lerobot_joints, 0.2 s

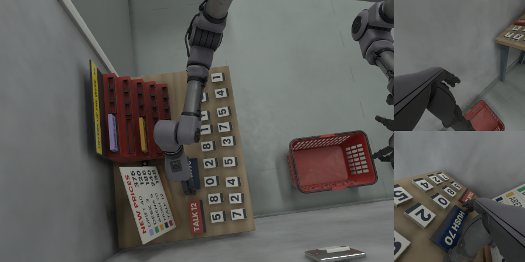R joints 5 14 86 31 -58 -23, 495 -315 14, -4 7 -100, 95 32 -1, 96, tips 15 -4 125, 28 128 112, 5 124 121, -11 33 67, -26 32 63. L joints -12 -3 138 -2 -99 5, 334 257 187, -17 -8 -98, -98 -10 18, 96, tips 15 12 123, 26 -105 124, 5 -106 125, -16 -106 122, -40 -102 103. Torso joints 541. Base. Camera 590 -263 1101, -22 -3 -98, -13 99 0
{"right_j1.pos": 5.1, "right_j2.pos": 13.7, "right_j3.pos": 85.6, "right_j4.pos": 31.3, "right_j5.pos": -58.4, "right_j6.pos": -23.4, "right_grip.pos": 100, "right_thumb_x.pos": 15.4, "right_thumb_y.pos": -3.6, "right_thumb_z.pos": 125.0, "right_index_x.pos": 28.4, "right_index_y.pos": 127.6, "right_index_z.pos": 112.3, "right_middle_x.pos": 5.0, "right_middle_y.pos": 124.2, "right_middle_z.pos": 121.3, "right_ring_x.pos": -10.6, "right_ring_y.pos": 32.7, "right_ring_z.pos": 67.3, "right_little_x.pos": -25.7, "right_little_y.pos": 31.5, "right_little_z.pos": 62.7, "left_j1.pos": -12.0, "left_j2.pos": -3.4, "left_j3.pos": 138.0, "left_j4.pos": -2.4, "left_j5.pos": -99.0, "left_j6.pos": 5.0, "left_grip.pos": 100, "left_thumb_x.pos": 15.0, "left_thumb_y.pos": 12.0, "left_thumb_z.pos": 123.1, "left_index_x.pos": 25.9, "left_index_y.pos": -105.4, "left_index_z.pos": 124.4, "left_middle_x.pos": 5.0, "left_middle_y.pos": -106.2, "left_middle_z.pos": 125.3, "left_ring_x.pos": -16.1, "left_ring_y.pos": -106.3, "left_ring_z.pos": 121.7, "left_little_x.pos": -39.7, "left_little_y.pos": -102.0, "left_little_z.pos": 103.2, "t1.pos": 540.8, "forward.pos": 0.0, "left.pos": 0.0, "turn_left.pos": 0.0}

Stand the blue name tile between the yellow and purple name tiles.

{"right_j1.pos": 5.1, "right_j2.pos": 13.7, "right_j3.pos": 85.6, "right_j4.pos": 31.3, "right_j5.pos": -58.4, "right_j6.pos": -23.4, "right_grip.pos": 99, "right_thumb_x.pos": 14.8, "right_thumb_y.pos": 4.8, "right_thumb_z.pos": 124.4, "right_index_x.pos": 28.8, "right_index_y.pos": 127.5, "right_index_z.pos": 112.4, "right_middle_x.pos": 5.0, "right_middle_y.pos": 120.4, "right_middle_z.pos": 122.7, "right_ring_x.pos": -10.4, "right_ring_y.pos": 32.7, "right_ring_z.pos": 67.7, "right_little_x.pos": -25.3, "right_little_y.pos": 31.7, "right_little_z.pos": 62.7, "left_j1.pos": -12.0, "left_j2.pos": -3.4, "left_j3.pos": 138.0, "left_j4.pos": -2.4, "left_j5.pos": -99.0, "left_j6.pos": 5.0, "left_grip.pos": 100, "left_thumb_x.pos": 15.0, "left_thumb_y.pos": 12.0, "left_thumb_z.pos": 123.1, "left_index_x.pos": 25.9, "left_index_y.pos": -105.4, "left_index_z.pos": 124.4, "left_middle_x.pos": 5.0, "left_middle_y.pos": -106.2, "left_middle_z.pos": 125.3, "left_ring_x.pos": -16.1, "left_ring_y.pos": -106.3, "left_ring_z.pos": 121.7, "left_little_x.pos": -39.7, "left_little_y.pos": -102.0, "left_little_z.pos": 103.2, "t1.pos": 540.8, "forward.pos": 0.0, "left.pos": 0.0, "turn_left.pos": 0.0}
